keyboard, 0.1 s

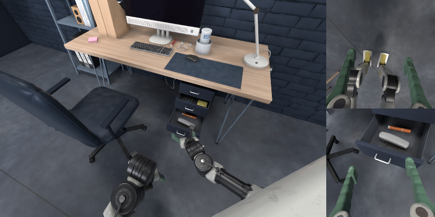R 134 822 435, -8 71 70, 99 0 11, 124. L -66 705 125, 0 100 0, 93 0 36, 124. Camera 963, 0 78 63, 100 0 0

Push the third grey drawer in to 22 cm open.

R> a1 f21 s2
